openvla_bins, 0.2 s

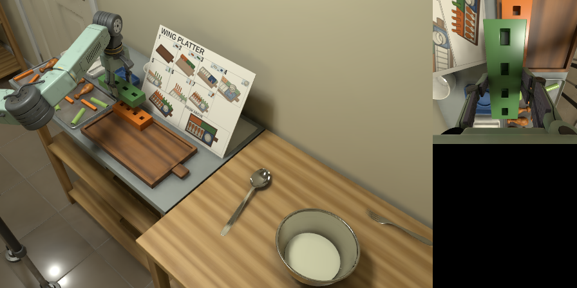R -335 -206 1450, 0 68 74, -66 55 -51, 59. Base. Camera 1035, 0 -68 -74

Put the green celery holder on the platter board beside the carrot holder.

157 153 101 128 128 128 104 128 128 128
